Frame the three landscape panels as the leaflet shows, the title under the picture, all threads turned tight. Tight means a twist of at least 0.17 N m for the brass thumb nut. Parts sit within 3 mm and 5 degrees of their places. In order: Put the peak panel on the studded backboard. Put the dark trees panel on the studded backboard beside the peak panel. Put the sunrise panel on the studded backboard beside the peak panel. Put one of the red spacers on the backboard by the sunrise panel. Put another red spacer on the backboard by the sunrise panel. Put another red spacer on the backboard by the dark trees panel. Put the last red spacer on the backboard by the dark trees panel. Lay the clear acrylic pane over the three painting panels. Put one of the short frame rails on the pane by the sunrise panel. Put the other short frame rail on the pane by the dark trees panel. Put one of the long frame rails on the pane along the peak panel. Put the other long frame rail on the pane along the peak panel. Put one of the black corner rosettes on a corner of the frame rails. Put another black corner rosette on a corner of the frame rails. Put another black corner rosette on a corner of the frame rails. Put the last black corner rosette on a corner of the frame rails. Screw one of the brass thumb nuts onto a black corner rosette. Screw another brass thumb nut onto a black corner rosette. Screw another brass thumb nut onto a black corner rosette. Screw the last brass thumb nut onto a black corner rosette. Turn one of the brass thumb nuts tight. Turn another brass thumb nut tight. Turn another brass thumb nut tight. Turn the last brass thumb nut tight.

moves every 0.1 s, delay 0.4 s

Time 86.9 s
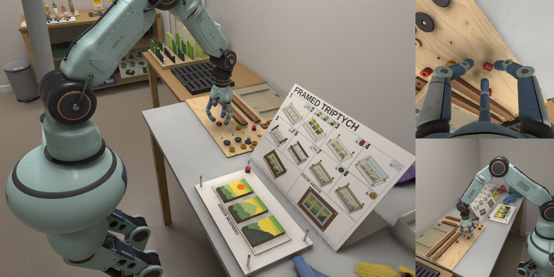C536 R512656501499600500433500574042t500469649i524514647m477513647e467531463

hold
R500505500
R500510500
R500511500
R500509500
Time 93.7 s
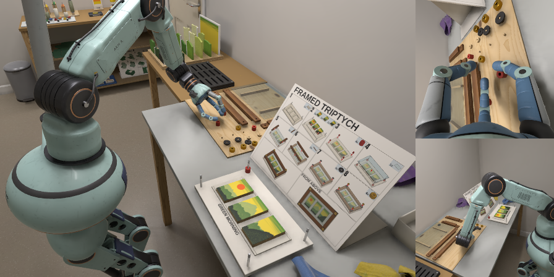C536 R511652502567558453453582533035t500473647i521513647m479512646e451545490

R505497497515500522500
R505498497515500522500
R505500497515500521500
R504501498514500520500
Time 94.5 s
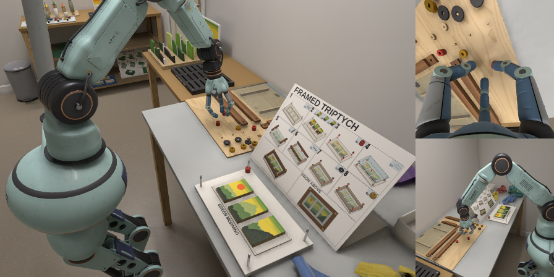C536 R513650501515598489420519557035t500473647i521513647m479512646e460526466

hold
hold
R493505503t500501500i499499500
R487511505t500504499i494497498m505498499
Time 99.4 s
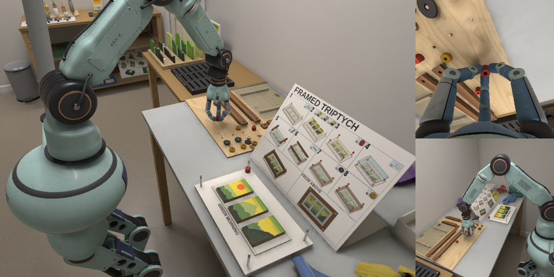C536 R509654500501600501420500560012t500487646i514508646m488507646e464527462

R492492450500511500500
R492493450500510500500
R492494450499511500500
R492496451499511501500
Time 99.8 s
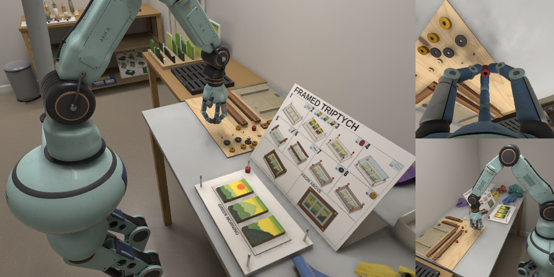C536 R506646481501600501431500572012t500487646i514508646m488507646e459517450

R492497451499510501500
R491497450499511500500
R491498450499511500500
R492499450499511500500
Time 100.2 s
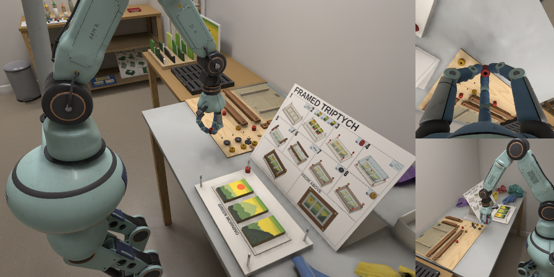C536 R502643459501600501444500583012t500487646i514508646m488507646e454510439

R492500452499510500500
R492501455499510500500
R494502460499509500500i489493494
R496503470499505501500
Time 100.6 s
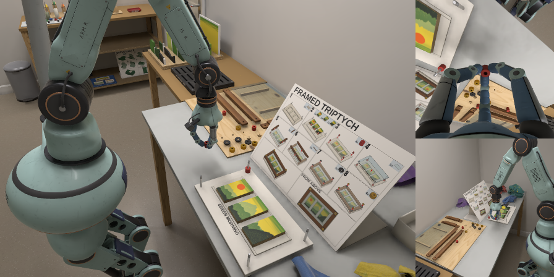C536 R498642437501600501458499591012t500487646i514508646m488507646e451506430

R497503481499503501500
R498502491
R499501497
R500501499
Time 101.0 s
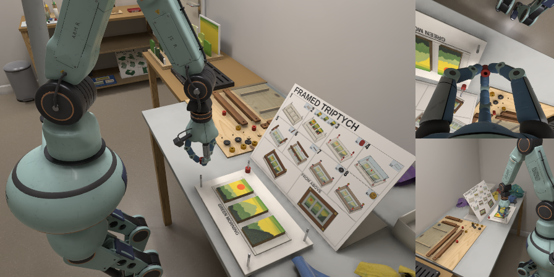C536 R495642417501600501472500596012t500487646i514507646m488507646e450505423

hold
hold
hold
R500504500
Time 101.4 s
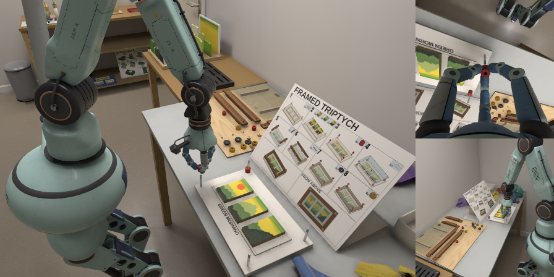C536 R494643411500600500475500597012t500487646i514507646m489507646e451506421

R500509500
R500510500500499499500
R500508501
R500508501
R500509500
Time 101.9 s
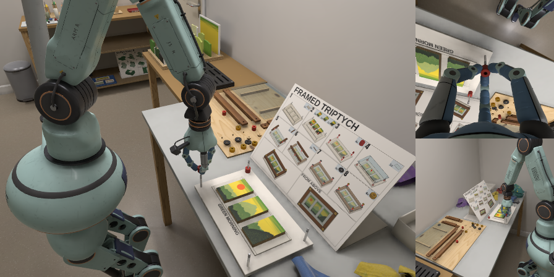C536 R494644411500600500475500597012t500487646i514507646m489507646e452506421

R500509500
R500509500
R500507500
hold
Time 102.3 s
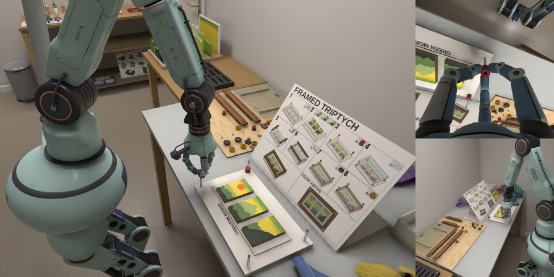C536 R494648412501600500474500597012t500487646i514507646m489507646e455508421

R500501500
hold
Ri488494493m509495495
hold
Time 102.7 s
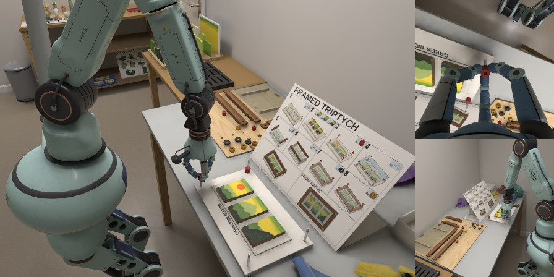C536 R494652412501600500474500597012t500487646i514507646m489507646e458510420

R500501500
R500505500
R500511500
R500515500
R500516500
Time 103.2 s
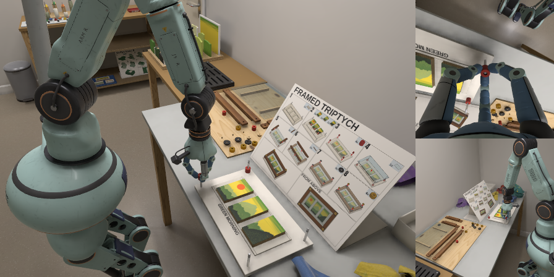C536 R494652412501600500474500597012t500487646i513507646m488507646e459510420

R500514500
R500510500
hold
R500501500
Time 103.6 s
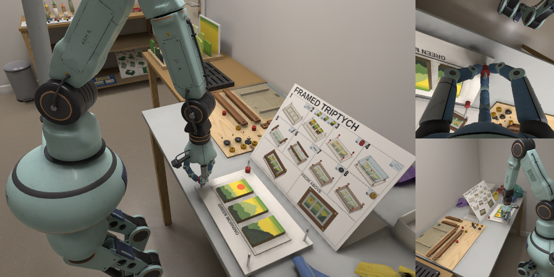C536 R494656412501600500474500597012t500487646i513508646m488507646e462513420

Ri490493494m510495495
hold
Rt500505497i492495495m508496496
Rt500502499i497498499m502499499
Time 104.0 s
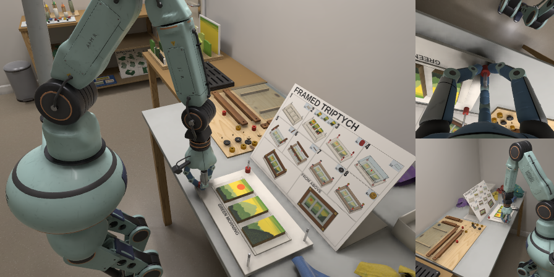C536 R494660412501600500474500597012t500487646i513508646m488507646e466516420

Rt500499500i500501500m499500500
Rt500497500i502502500m497502500
Rt500495500i504503500m496502500
Rt500493500i506503500m493504500
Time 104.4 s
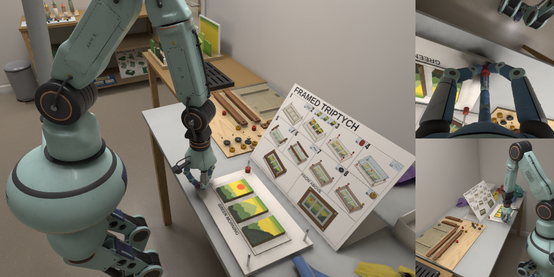C536 R494660412501600500474500597013t500486646i514507646m488507646e466516420

Rt500495500i503502500m495503500
hold
R500498500
R500491500
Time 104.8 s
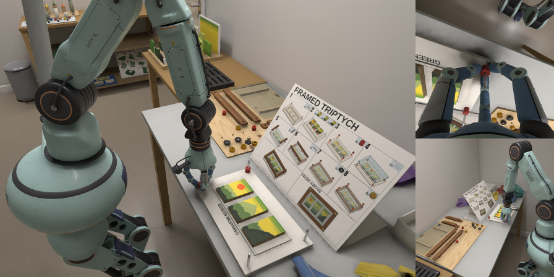C536 R494660412501600500474500597019t500483646i516509646m486508647e466516420

R500482500
R500475500
R500473500
R500477500
